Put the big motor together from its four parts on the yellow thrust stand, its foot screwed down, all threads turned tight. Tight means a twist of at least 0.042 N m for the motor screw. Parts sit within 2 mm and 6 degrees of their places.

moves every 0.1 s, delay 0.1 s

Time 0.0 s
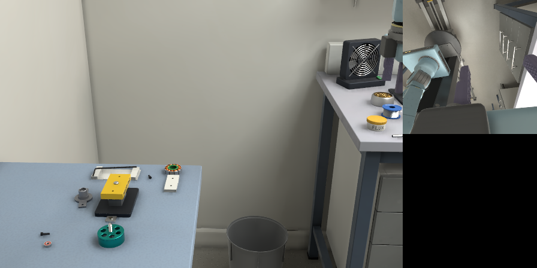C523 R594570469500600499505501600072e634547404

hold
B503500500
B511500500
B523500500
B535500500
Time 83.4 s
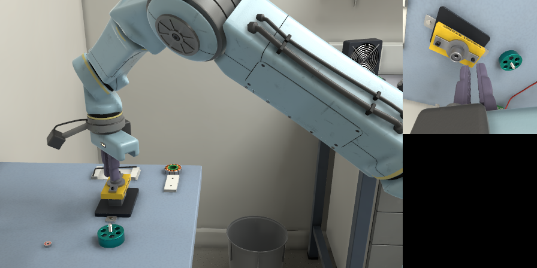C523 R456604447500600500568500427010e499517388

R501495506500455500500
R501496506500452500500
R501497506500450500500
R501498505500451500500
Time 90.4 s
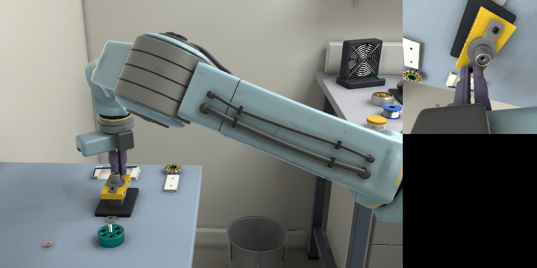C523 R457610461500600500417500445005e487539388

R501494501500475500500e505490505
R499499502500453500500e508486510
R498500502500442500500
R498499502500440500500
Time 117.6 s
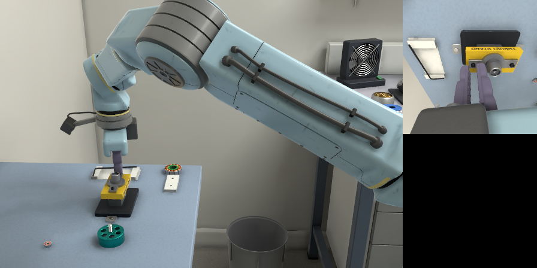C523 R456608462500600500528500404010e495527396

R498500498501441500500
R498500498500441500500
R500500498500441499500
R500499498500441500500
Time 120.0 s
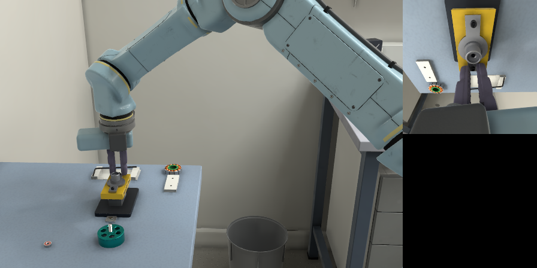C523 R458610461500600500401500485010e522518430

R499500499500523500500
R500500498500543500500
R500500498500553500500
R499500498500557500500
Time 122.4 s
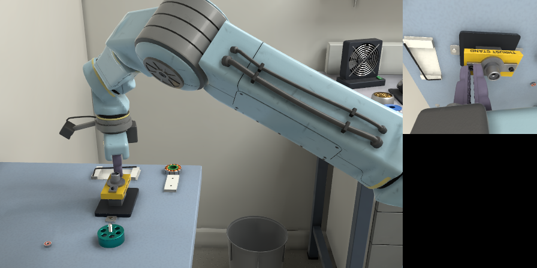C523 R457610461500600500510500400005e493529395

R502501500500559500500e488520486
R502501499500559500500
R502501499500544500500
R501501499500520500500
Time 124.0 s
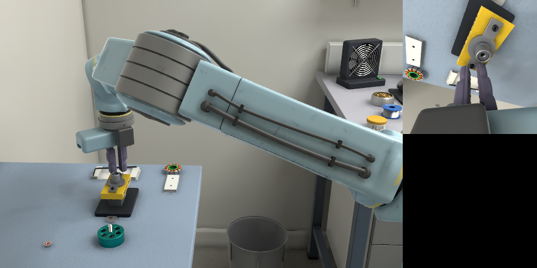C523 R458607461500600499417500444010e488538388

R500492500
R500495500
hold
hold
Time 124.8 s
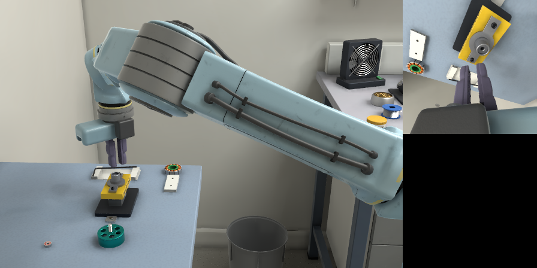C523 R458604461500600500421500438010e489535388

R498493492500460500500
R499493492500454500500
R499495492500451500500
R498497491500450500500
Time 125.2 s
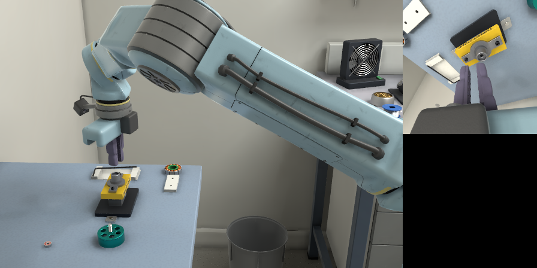C523 R457601458500600500471500404010e492527388

R498498491500450500500
R499498491500449500500
R499499492500449500500
R498500492500449500500
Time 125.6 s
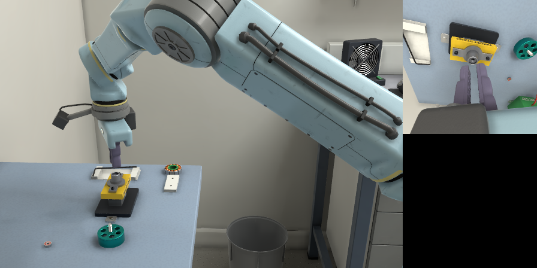C523 R457601454500600500545500411010e498519391

R498500491500450500500
R499500491501449500500
R499501491501450500500
R498502491500450499500
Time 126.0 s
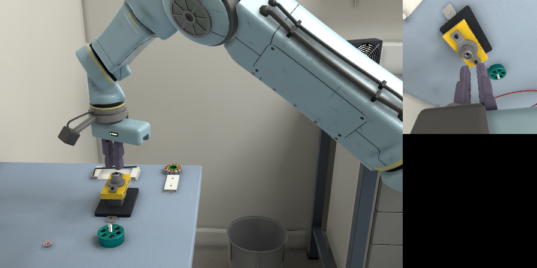C523 R456601450500600500595501467010e503514394

R498503492500450499500
R499505492500452500500
R499507492500456500500
R499507494500467500500
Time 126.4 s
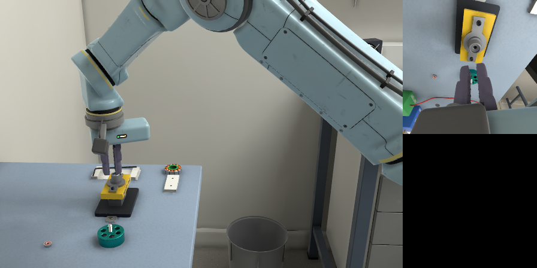C523 R455603447500600500592500540010e507511398

R499505496500479500500
R500503498500490500500
R500501500
hold
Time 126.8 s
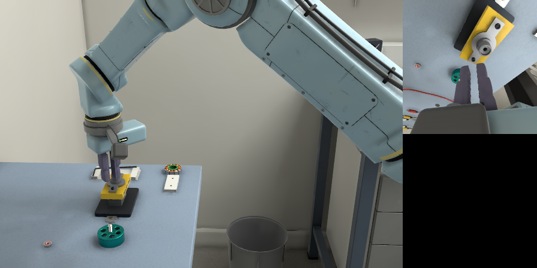C523 R455604445500600500577500563010e508510401

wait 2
R501503500
R501507500
R500511500
R500512500
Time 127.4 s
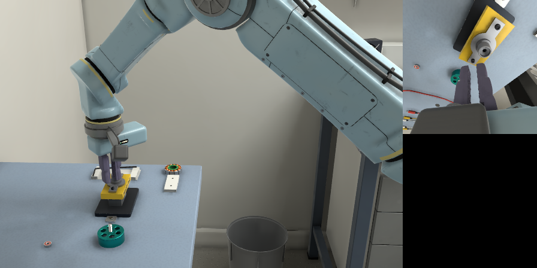C523 R455606445501600499578500563010e508511401

R500509500
R500506500
hold
hold
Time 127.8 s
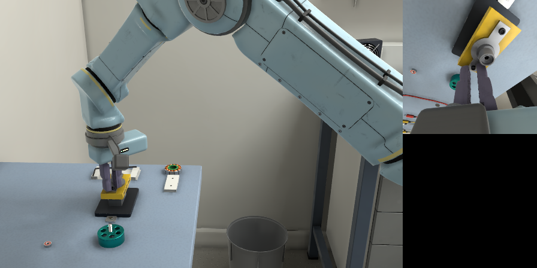C523 R455610445500600499578500563010e506513402

hold
hold
R501500501500500501490
R502500502500503501500
R501500502500521500500
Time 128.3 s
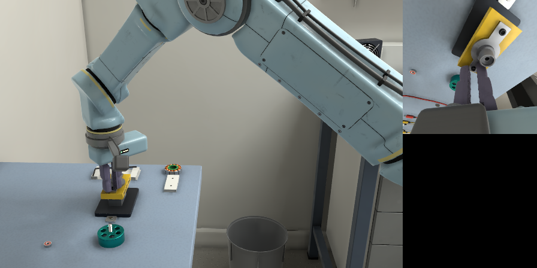C523 R455610445500600500578500563008e507513402

R500500501500541499500e488506484
R500500501500549500500
R500500501500551500500
R500501502499551500500
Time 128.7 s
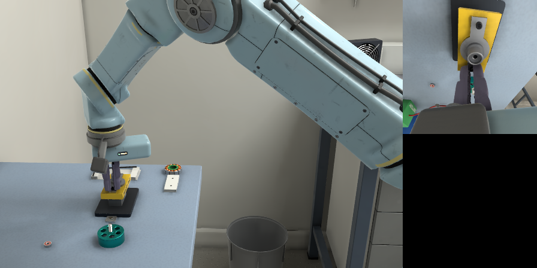C523 R456610446500600500598500518005e503514397

R500501502500551500500
R501501501500551500500
R501501501500551500500
R501501501499551500500
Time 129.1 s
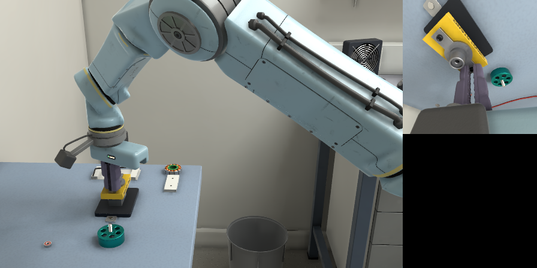C523 R456610447500600500583500444005e498518390

R501501501499547500500
R500501501500530500500
R500501501500511500500
hold
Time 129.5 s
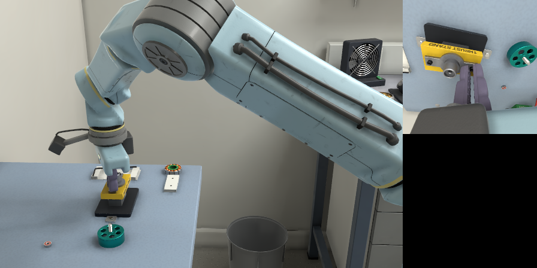C523 R456610447500600500534500406005e495522385

hold
R500501501500499500510
R500501501500499500504
hold
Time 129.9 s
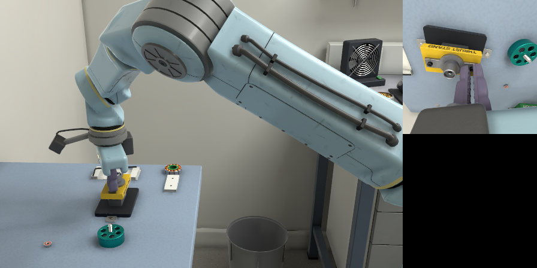C523 R456610447500600499532500405005e495522385

hold
hold
R500498500
R499494500
R499490500
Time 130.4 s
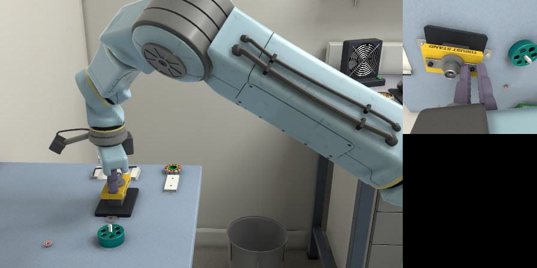C523 R456610447500600500532500405010e495522385

R500489500
R500490501
R500494501
hold
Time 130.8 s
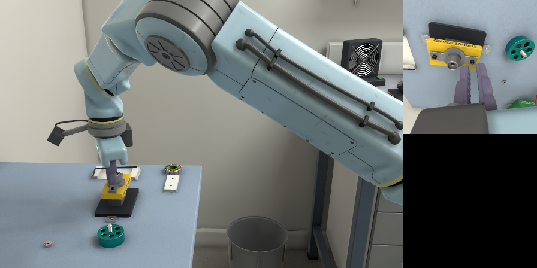C523 R456605447500600500533500405010e496520385

hold
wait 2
R503496504500496500538
R506493511501490500500
R512492522501481500500
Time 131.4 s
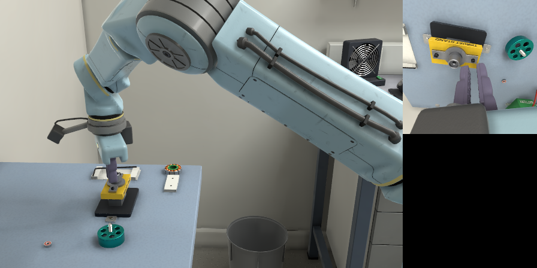C523 R456604448500600500535500406011e496519385

R517495533500471500500
R522502541500464500500
R523509544500462500500
R524514544500461500500
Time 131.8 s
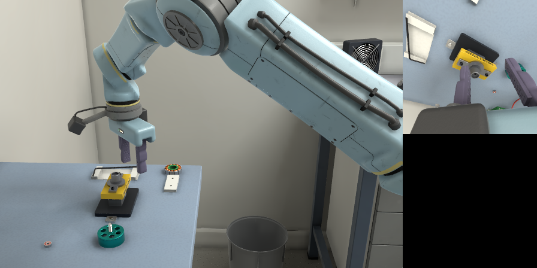C523 R463603461500600500568500427048e502517398

R523517543500462500500
R521520539501465500500
R518523534501469500500
R513519524500479500500
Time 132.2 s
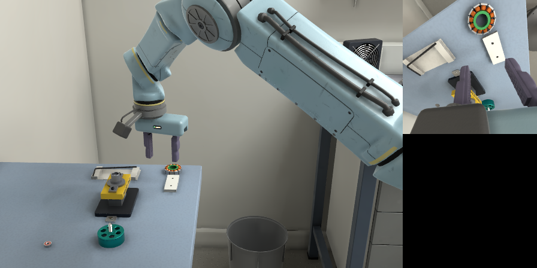C523 R473610480500600500597500476048e508521416

R507513514500488500500
R503506506501494500500
hold
R500500499500500500500
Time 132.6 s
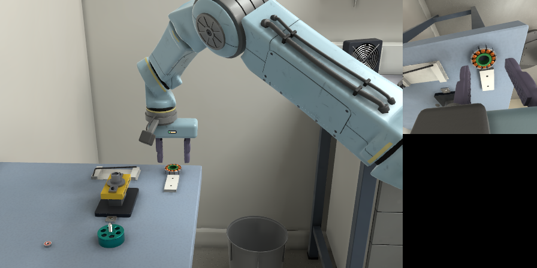C523 R477616487500600500600500498048e511525424

hold
R500500500
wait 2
R500503500
R500507500
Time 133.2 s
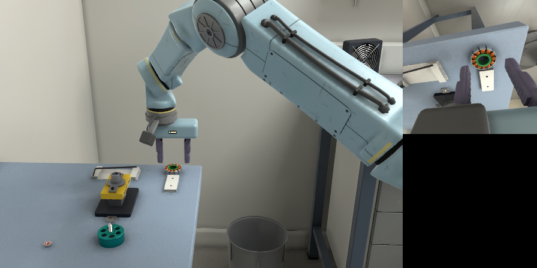C523 R477616487500600500600500498048e511525424

R500511500
R501513500
R501511500
R501507500
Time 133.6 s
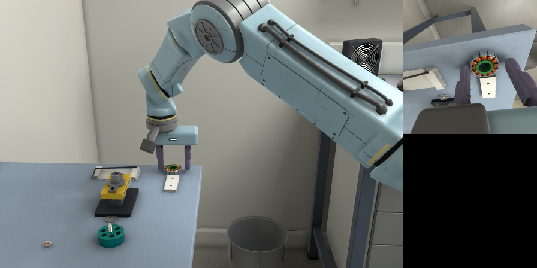C523 R477621487500600500600500498048e510527425

hold
R500501500
hold
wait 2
R500500500500500500460
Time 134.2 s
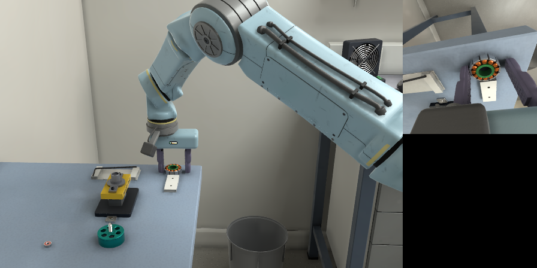C523 R477622487500600500600500498048e510528425

R500500500500500500460
R500500500500500500460
R500500500500500500460
hold
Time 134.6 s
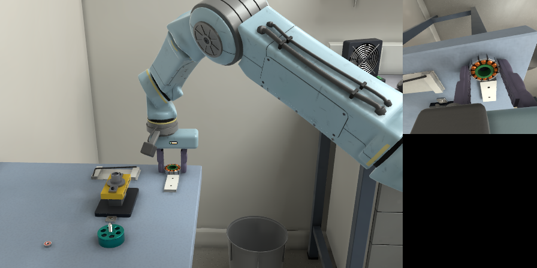C523 R477622487500600500600500498039e510528425

hold
R500497500
R500491500
R499488498500498500500
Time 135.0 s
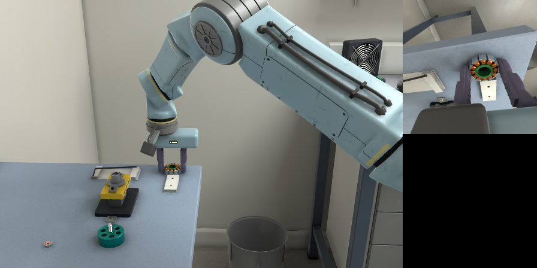C523 R477621487500600500600500498038e510528425

R496488494500495500500
R491485486500489500500
R486480476500481500500
R480477467500474500500
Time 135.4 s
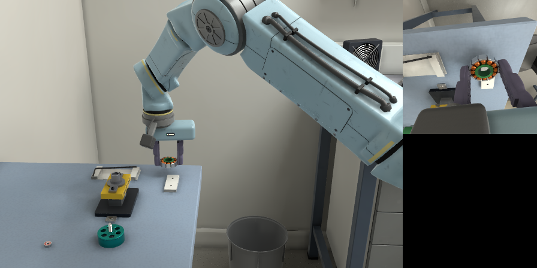C523 R475615483500600500599500510038e511524423

R477478462500470499500
R475480459500467500500
R475483459500467500500
R476486460500468500500
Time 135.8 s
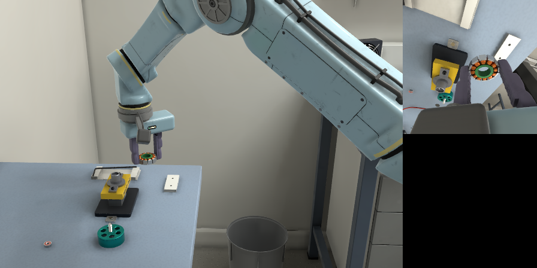C523 R465606466500600500584500554038e511515414

R477491461500469500500
R481495468500474500500
R486500478500482500500
R493502489500491500500
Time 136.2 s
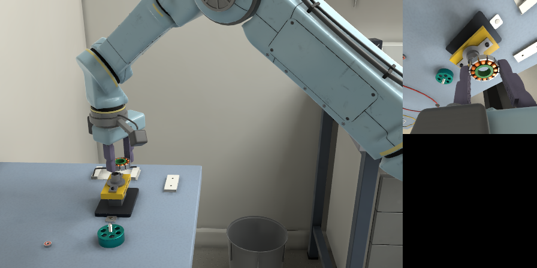C523 R456603451500600500554500584038e511511407

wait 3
R500500500500500500500
hold
hold
R499501501
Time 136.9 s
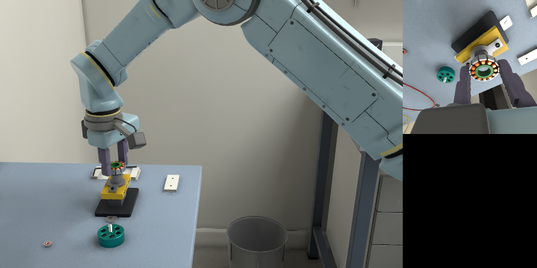C523 R455603449500600500550500587038e510511406

R499503501
R500505501500501501500
R500507500
R500508500
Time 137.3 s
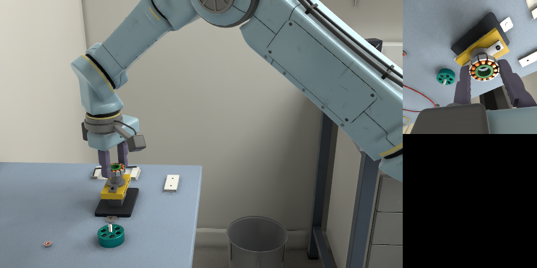C523 R454605449499600500551501586038e510511406

R500509500
R500508500
R500506500
R500503500
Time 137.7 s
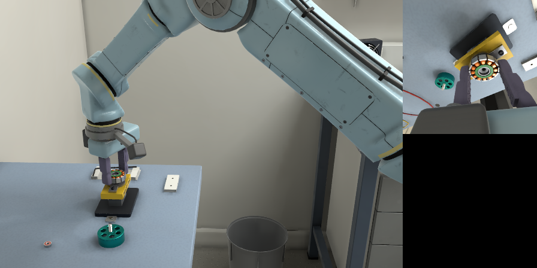C523 R454609449499600500551501586038e509513407

hold
hold
R500502500499500500510
R500502500499500500508
hold
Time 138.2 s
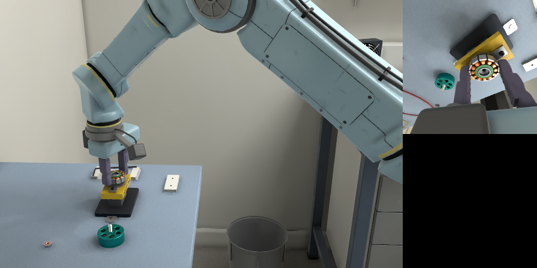C523 R454609449499600499551501586041e509513407

hold
hold
hold
R500492500501500500500
R499485498
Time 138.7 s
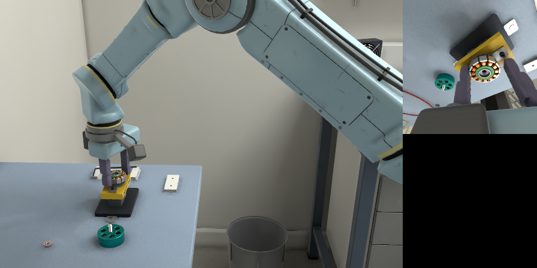C523 R454609449499600499551501586047e509514407

R497485495500499500500
R494490492500497500500
R488494483500495500500
R481495473500492500500
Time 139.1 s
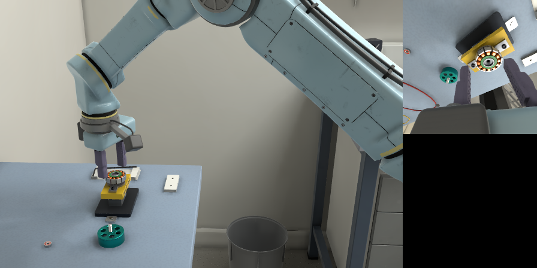C523 R452603446499600500548501588047e510511405

R476502467500490499500
R474509464500488499500
R473515463500488500500
R475518465500489500500
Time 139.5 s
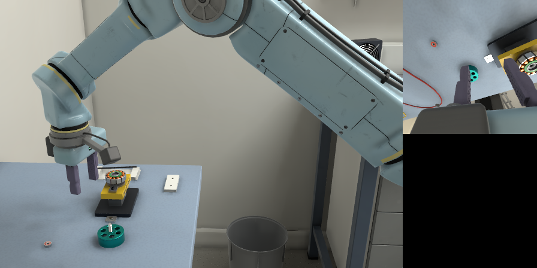C523 R442605432500600500534500594047e505513399

R477522468500490500500
R480522473500492500500
R487518481500494500500
R493512490
